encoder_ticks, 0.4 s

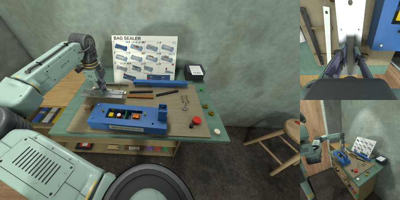R joints -72 103 84 89 -103 -96 78, 718 244 98, 1 0 -100, -99 11 0, 19. Torso joints 610. Base. Camera 236 -3 520, 69 -2 -73, -4 -100 0
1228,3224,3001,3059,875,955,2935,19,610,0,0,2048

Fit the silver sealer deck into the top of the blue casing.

1150,3284,2906,3242,773,925,2810,11,610,0,0,2048
